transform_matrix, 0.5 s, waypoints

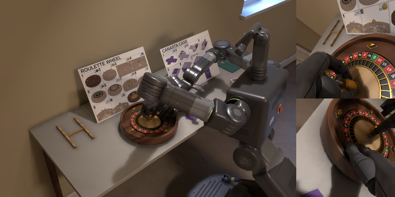R 387 29 810, -5 -13 -99, 38 92 -14, 30, tips 55 104 74, 27 144 97, 5 153 102, -17 145 98, -40 123 85. L 466 181 856, 3 9 -100, -74 -67 -9, 17, tips 19 -28 124, 23 -60 124, 8 -61 125, -10 -42 56, -22 -42 51. Base. Camera -211 1104 1824, 48 -64 -60, -80 -60 1
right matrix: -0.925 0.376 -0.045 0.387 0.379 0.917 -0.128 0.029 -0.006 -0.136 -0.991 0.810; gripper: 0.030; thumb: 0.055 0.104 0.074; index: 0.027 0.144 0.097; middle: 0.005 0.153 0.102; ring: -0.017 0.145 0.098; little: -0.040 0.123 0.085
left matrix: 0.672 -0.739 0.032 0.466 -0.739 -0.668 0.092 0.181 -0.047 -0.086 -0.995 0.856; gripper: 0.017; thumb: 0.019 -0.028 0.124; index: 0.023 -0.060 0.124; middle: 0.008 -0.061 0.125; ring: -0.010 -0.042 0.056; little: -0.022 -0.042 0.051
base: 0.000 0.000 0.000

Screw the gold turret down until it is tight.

right matrix: -0.921 0.384 -0.063 0.387 0.389 0.907 -0.159 0.027 -0.004 -0.171 -0.985 0.805; gripper: 0.027; thumb: 0.056 0.104 0.074; index: 0.026 0.142 0.097; middle: 0.003 0.152 0.104; ring: -0.018 0.144 0.099
left matrix: 0.454 -0.890 0.029 0.466 -0.889 -0.451 0.081 0.179 -0.059 -0.062 -0.996 0.857; gripper: 0.002; thumb: 0.012 -0.063 0.108; index: 0.021 -0.045 0.118; middle: 0.005 -0.043 0.116; ring: -0.011 -0.043 0.055
